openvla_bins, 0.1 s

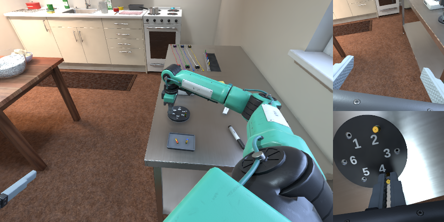R 23 -1 858, 0 77 64, -25 62 -74, 7. L -377 133 393, 11 -29 95, 93 37 1, 110. Camera 586, 0 -77 -64

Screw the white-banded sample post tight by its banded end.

128 128 128 128 129 128 9 128 128 128 128 128 128 255
